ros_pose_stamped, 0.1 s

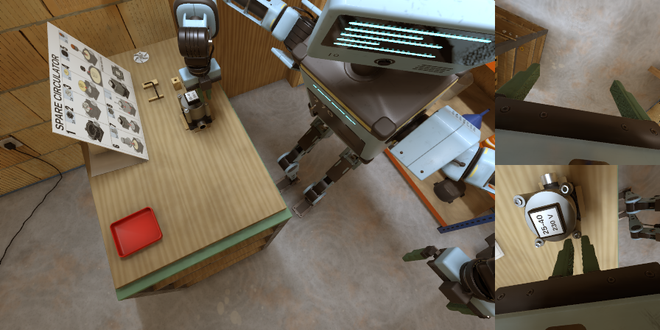R 419 -299 168, 0 0 -100, -99 17 0, 13. L 307 463 232, 0 0 -100, 0 100 0, 110. Base. Camera 646 215 838, -26 -32 -91, -81 59 3
right_pose: {position: {x: 0.4190, y: -0.2992, z: 0.1682}, orientation: {x: -0.643, y: 0.766, z: 0.002, w: 0.000}}
right_gripper: {position: 0.0134}
left_pose: {position: {x: 0.3068, y: 0.4630, z: 0.2315}, orientation: {x: 0.000, y: 1.000, z: 0.000, w: 0.001}}
left_gripper: {position: 0.1100}
base: {forward: 0.0000, left: 0.0000, turn_left: 0.000}

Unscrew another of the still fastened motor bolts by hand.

right_pose: {position: {x: 0.4190, y: -0.2992, z: 0.1672}, orientation: {x: -0.599, y: 0.801, z: 0.002, w: 0.000}}
left_pose: {position: {x: 0.3068, y: 0.4631, z: 0.2313}, orientation: {x: 0.000, y: 1.000, z: 0.000, w: 0.001}}
base: {forward: 0.0000, left: -0.0001, turn_left: 0.000}
